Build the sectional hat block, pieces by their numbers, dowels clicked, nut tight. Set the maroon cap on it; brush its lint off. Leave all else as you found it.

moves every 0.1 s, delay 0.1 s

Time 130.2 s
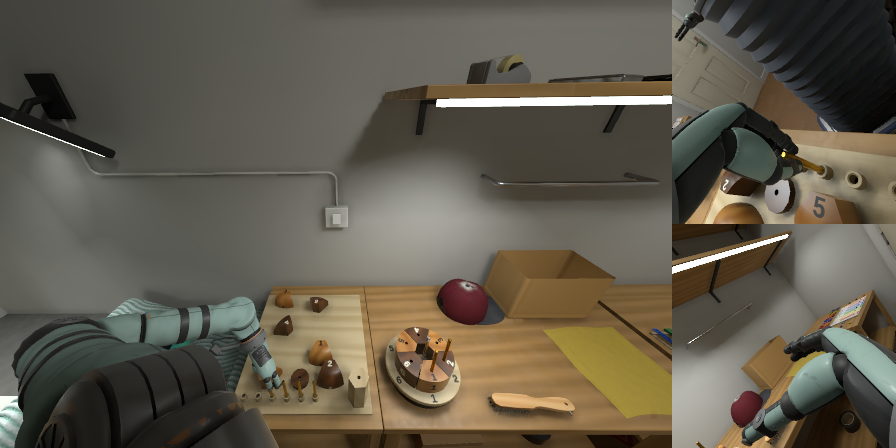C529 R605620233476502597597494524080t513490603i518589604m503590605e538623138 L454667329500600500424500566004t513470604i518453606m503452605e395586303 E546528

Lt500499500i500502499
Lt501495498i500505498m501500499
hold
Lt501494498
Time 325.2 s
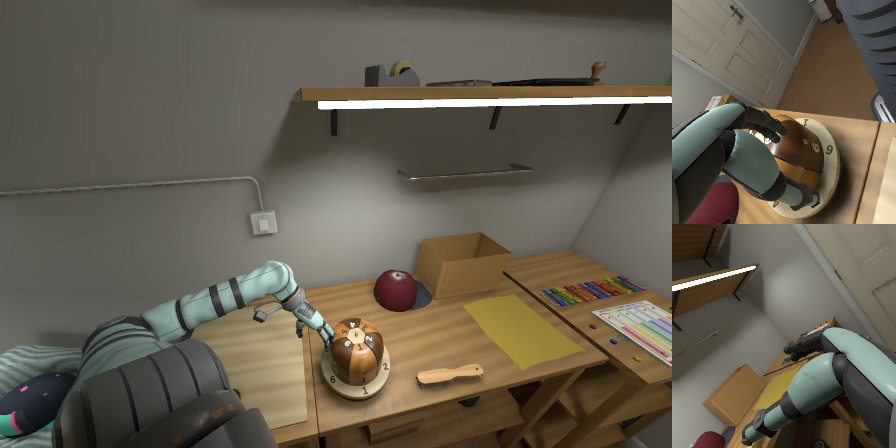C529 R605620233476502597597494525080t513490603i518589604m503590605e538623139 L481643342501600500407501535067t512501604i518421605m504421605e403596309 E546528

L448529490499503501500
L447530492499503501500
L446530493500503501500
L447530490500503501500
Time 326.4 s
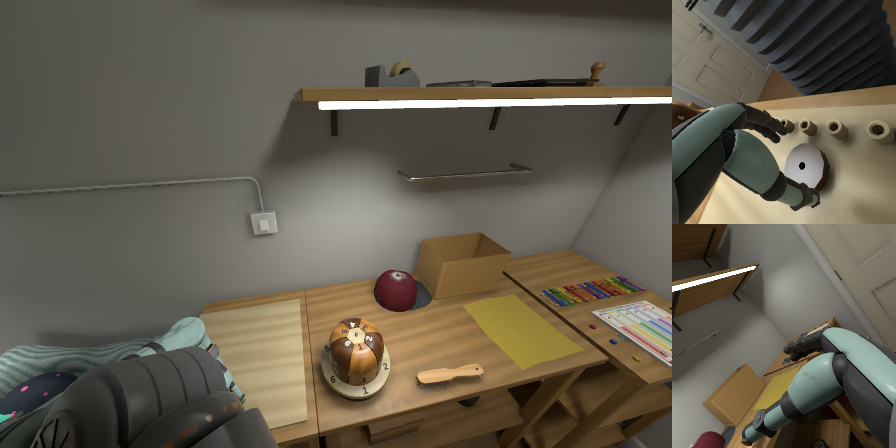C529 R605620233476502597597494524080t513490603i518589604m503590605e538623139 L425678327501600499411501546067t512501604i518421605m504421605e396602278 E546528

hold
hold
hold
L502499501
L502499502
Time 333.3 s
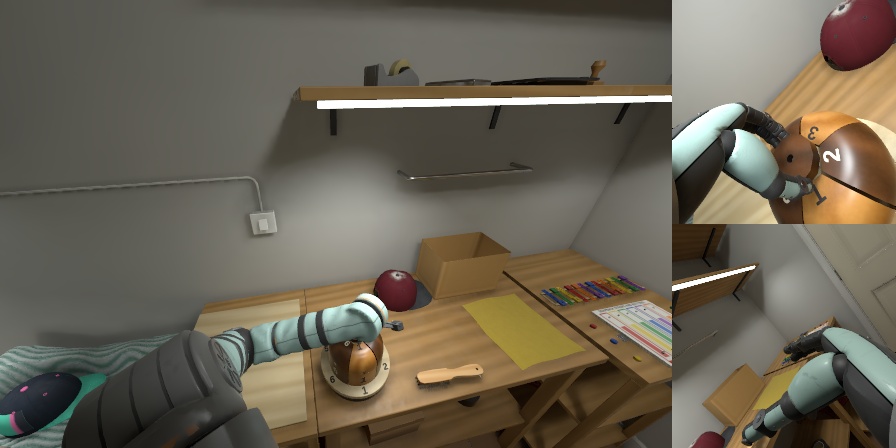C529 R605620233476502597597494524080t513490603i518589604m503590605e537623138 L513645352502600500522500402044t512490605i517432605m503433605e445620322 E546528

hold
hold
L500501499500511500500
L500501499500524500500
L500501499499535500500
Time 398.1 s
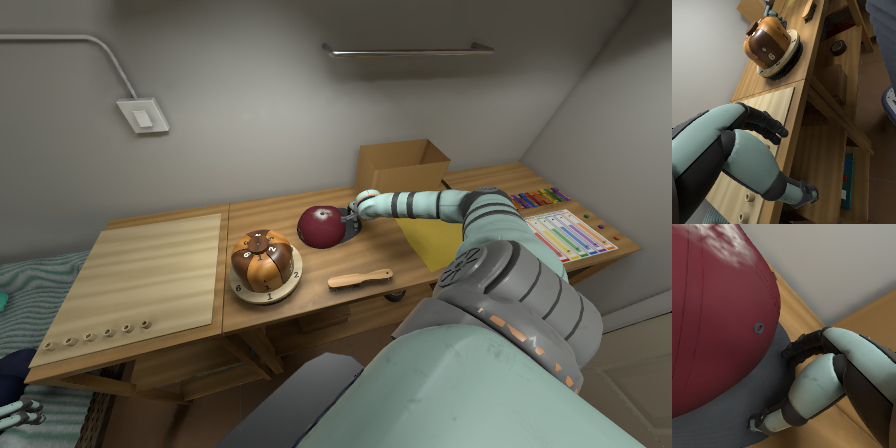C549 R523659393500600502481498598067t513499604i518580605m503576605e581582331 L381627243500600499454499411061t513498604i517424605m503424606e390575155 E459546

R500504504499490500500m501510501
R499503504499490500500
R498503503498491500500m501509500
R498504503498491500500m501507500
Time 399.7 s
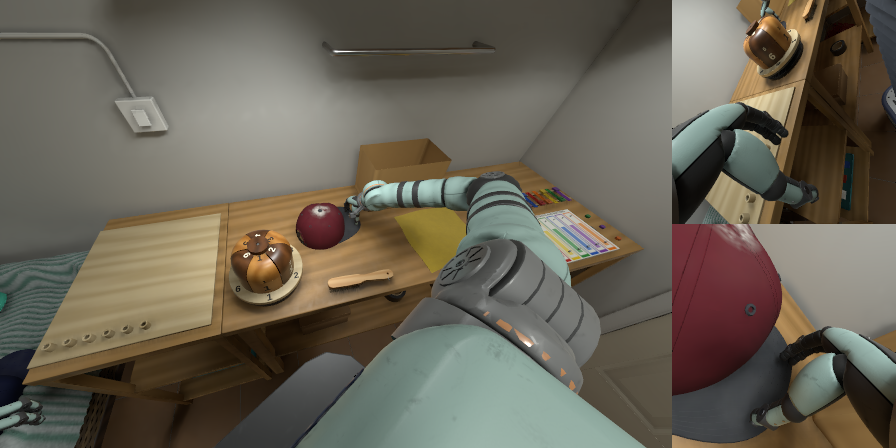C549 R522655395499600501457498590060t513506605i518576606m504582606e582574333 L381627242500600499454499411061t513498604i517424605m503424606e390575154 E459546

Rt500489499i500506499m500499500
hold
Rt500491499
R502499498
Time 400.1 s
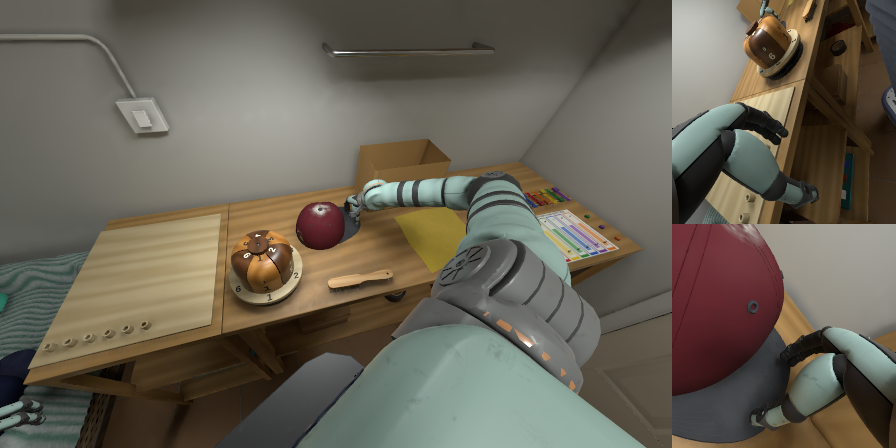C549 R522655395499600501457499590065t513501605i518579606m504580606e582574333 L381627242500600499454499411061t513498604i517424605m503424606e390575154 E459546

R507499490
R513499481500498500500
R518500474500497500500
R522501470500497500500
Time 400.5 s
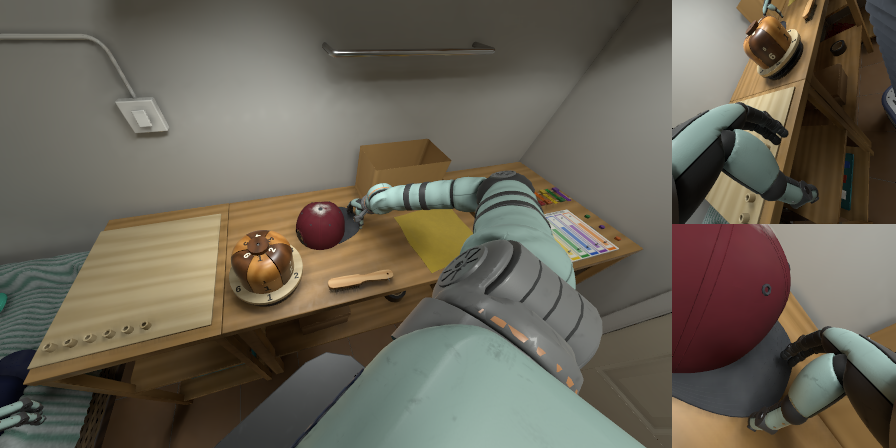C549 R526655389499600501456499590068t513499604i518580606m504580606e585573331 L381627242500600499454499411061t513498604i517424605m503424606e390575154 E459546

R523501468499497500500
R522501469499497500500
R518505474500497500500
R513508481
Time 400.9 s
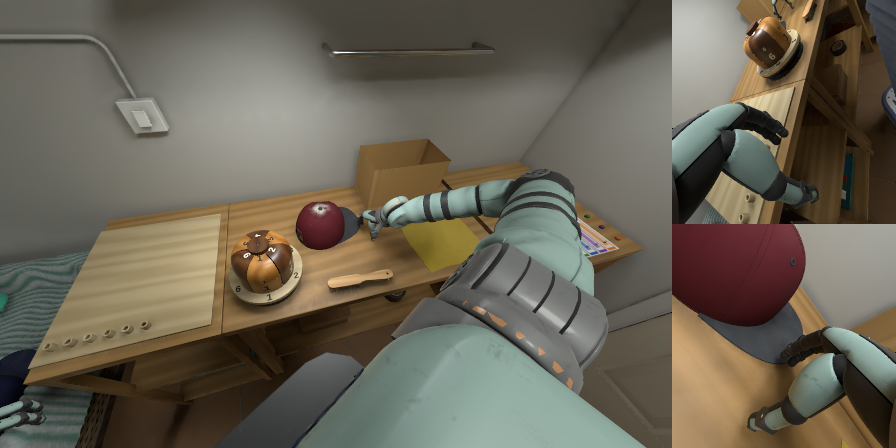C549 R535656376499600501452499588068t513499604i518580606m504580606e594567325 L381627242500600499454499411061t513498604i517424605m503424606e390575155 E459546

R508509489499499500500
R504509494
R501505497
hold
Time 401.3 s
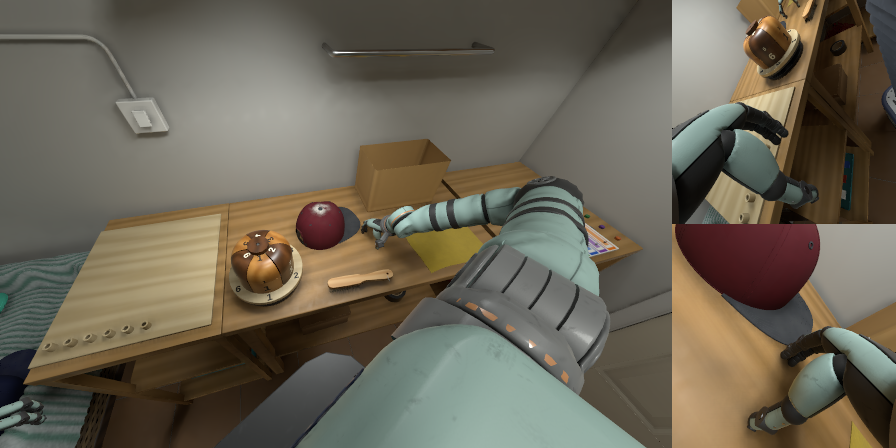C549 R538660372499600501450499587068t513499604i518580606m504580605e597569322 L381627242500600499454499411061t513498604i517424605m503424606e390575155 E459546

hold
hold
R496501503499500499500m500499500
R491501507
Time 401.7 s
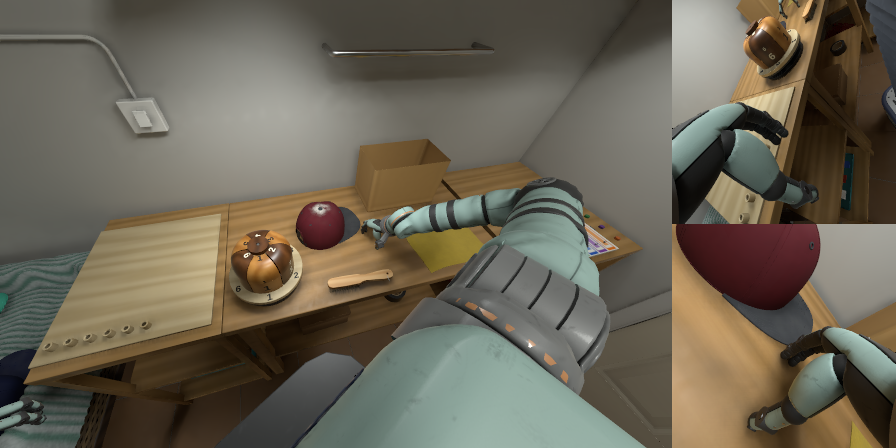C549 R537660373499600501450499587068t513499604i518580606m503579605e597569322 L381627242500600499454499411061t513498604i517424605m503424606e390575155 E459546

R491501511
R494501514499501500500m500503501
R496501514m500504501
R497501514m500506501
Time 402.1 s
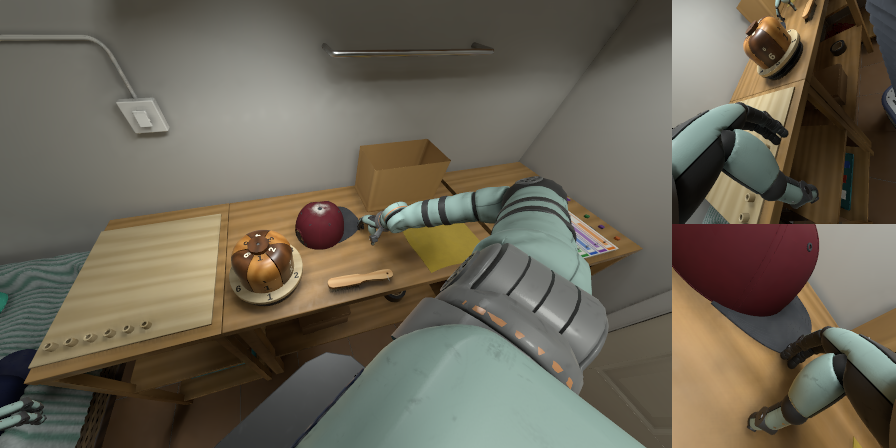C549 R534661378500600500451500587066t513499604i518579606m504576605e594571325 L381627242500600499454499411061t513498604i517424605m503424606e390575155 E459546

R497501515499501499500m500507501
R496501515
R495502514499501500500m500507501
R494502514m500507500e488502509
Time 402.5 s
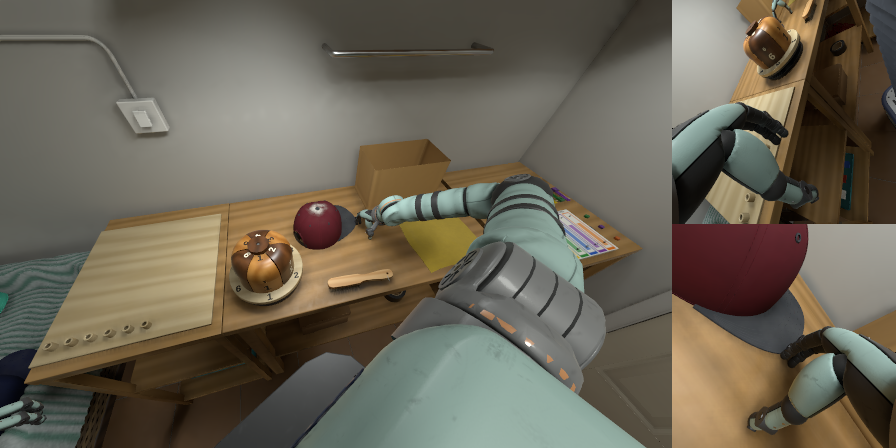C549 R532660384500600500452500588067t513499604i518579606m504578605e591572328 L381627242500600499454499411061t513498604i517424605m503424606e390575155 E459546

R494502514500501500500m499507500
R493502514m499507500
R493501514499501499500
R493501513
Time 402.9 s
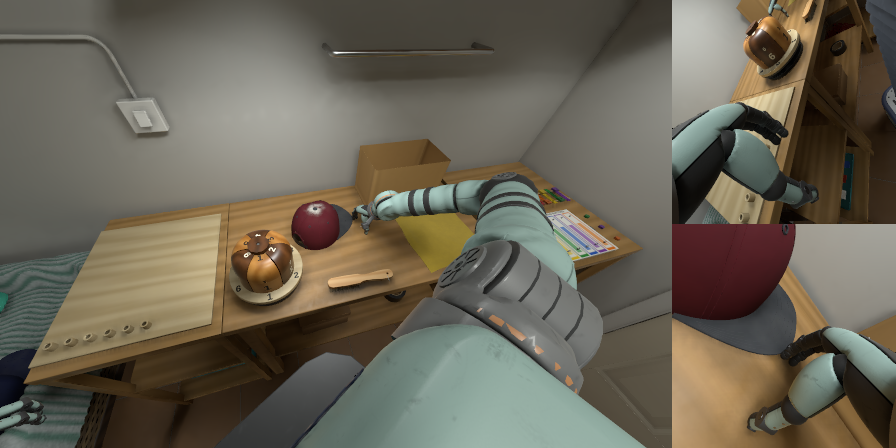C549 R529660390500600501453500588068t513499604i518579606m503581605e586573331 L381627242500600499454499411061t513498604i517424605m503424606e390575155 E459546

R492501512499501500500m500504501
R491502512m500503501
R491502512
R492502511499501500500m500503501
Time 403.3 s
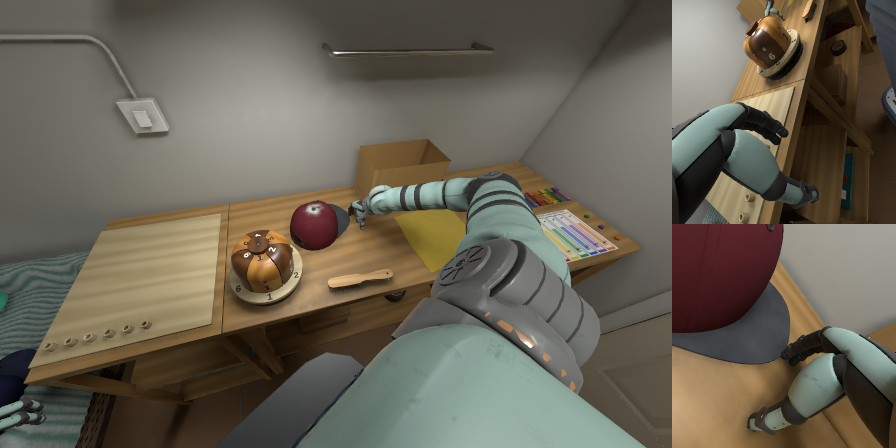C549 R526660396500600500454500589068t513499604i518579606m503581605e581574334 L381627242500600499454499411061t513498604i517424605m503424606e390575155 E459546

R495502507
Rm501503501
hold
hold
R503490499t500494500i500506500m501510500
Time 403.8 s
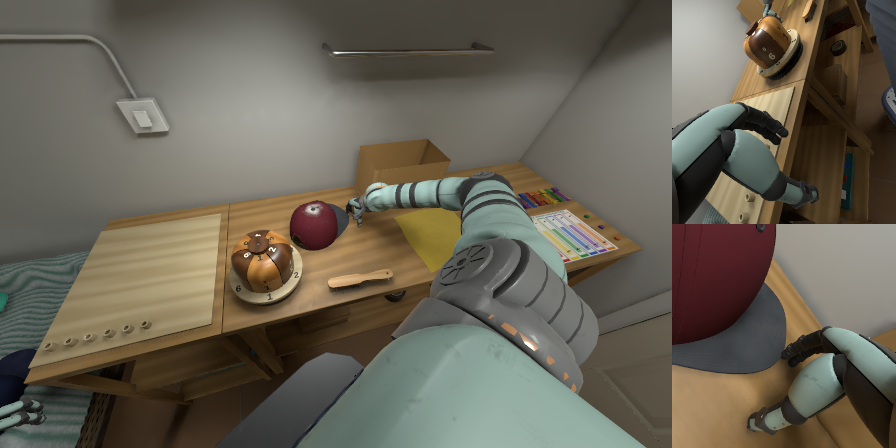C549 R524660398500600500455500589068t513499604i518579606m503579605e579576335 L381627242500600499454499411061t513498604i517424605m503424606e390575155 E459546

R505476498499499499500t500490499i500510499m501517500
R502463496499494500500m500509499
R498455494499489500500m500502500
R492453492500486500500m499497500
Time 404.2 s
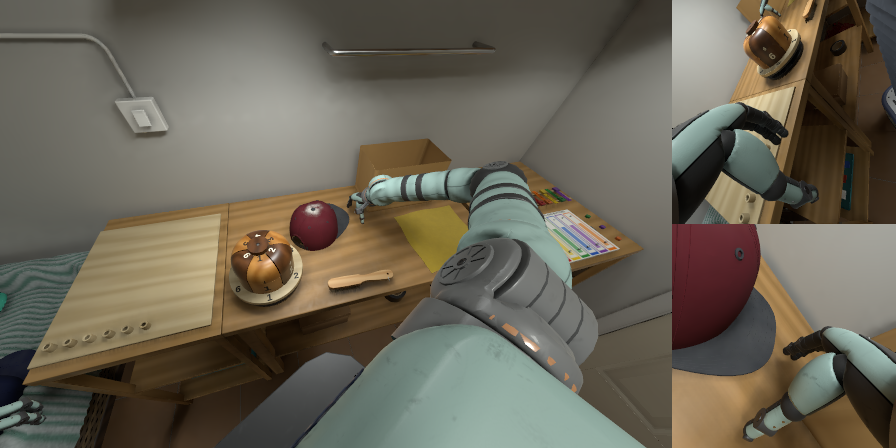C549 R525651396500600500452500588080t513491604i518588605m504593606e582568334 L381627242500600499454499411061t513498604i517424605m503424606e390575154 E459546

R484457491500485500500
R472469489499485500500
R463481486499484500500m500499500
R459487485499484501500
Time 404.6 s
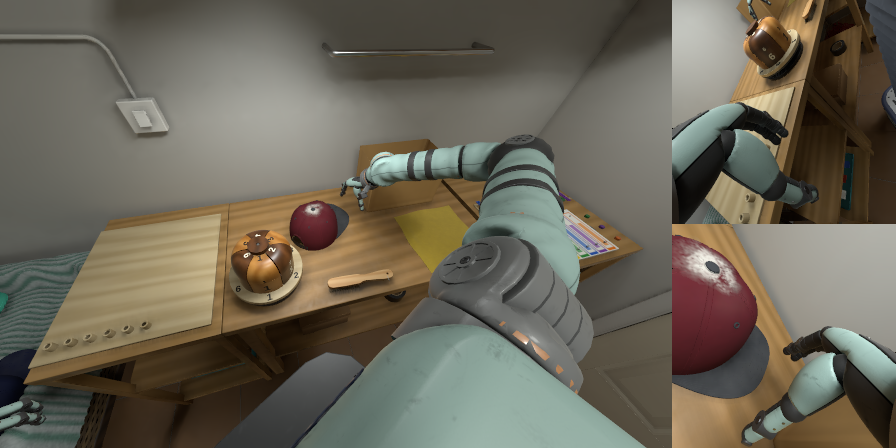C549 R517634393501600500434501575080t513489603i518588605m503590605e583557335 L381627242500600499454499411061t513498604i517424605m503424606e390575155 E459546

R457488484499485501500
R457491483500485501500
R459495483500485500500
R465498486500487500500
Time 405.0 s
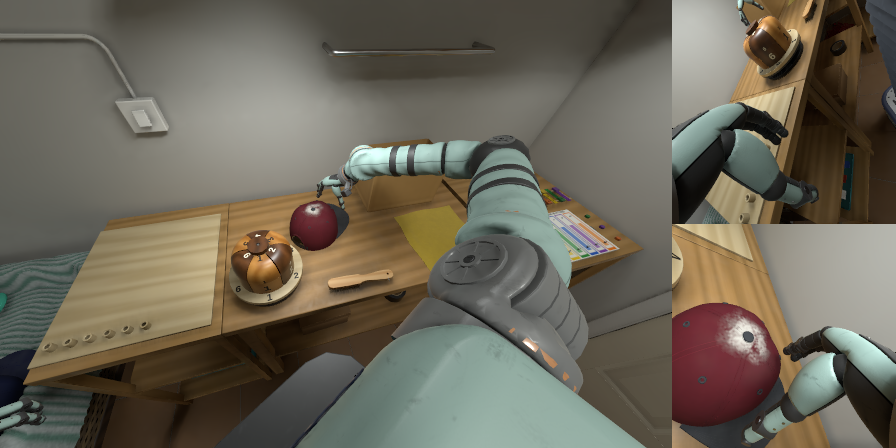C549 R499630386500600499418501557080t513489603i518588605m503590605e577560338 L381627242500600499454499411061t513498604i517424605m503424606e390575154 E459546

R473500489500490501500
R486500493500495501500
hold
hold
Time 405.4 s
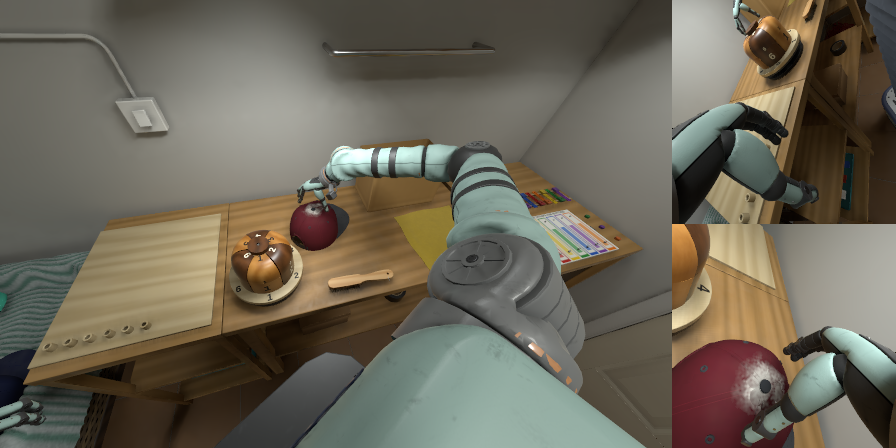C549 R487630382501600499410501544080t513489603i518588605m503590605e570564341 L381627242500600499454499411061t513498604i517424605m503424606e390575154 E459546

R501498499500500500500
hold
R501501500
R501509498501501500500
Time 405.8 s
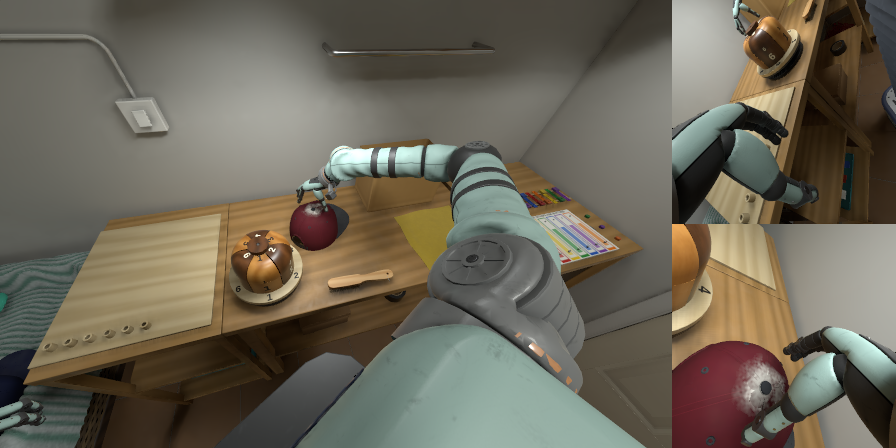C549 R486630382500600499410501544080t513489603i518588605m503590605e570564341 L381627242500600499454499411061t513498604i517424605m503424606e390575154 E459546

R501516496501503501500
R501516497e498505500
R502513498e496505501
R508507496500498500500
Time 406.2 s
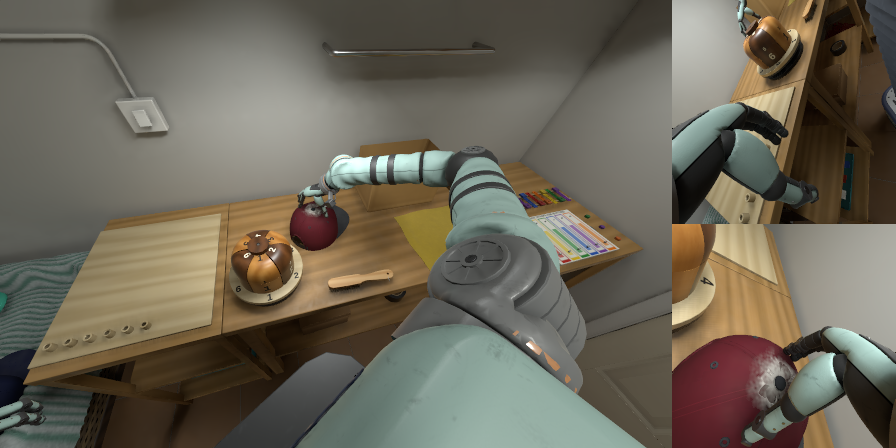C549 R487636381500600500411500546080t513489603i518588605m503590605e569566341 L381627242500600499454499411061t513498604i517424605m503424606e390575154 E459546

R516505493500497499500
R520504492500497499500t500501500
R521504492499496499500m500496501
R522504491499496499500i500497501m500495501
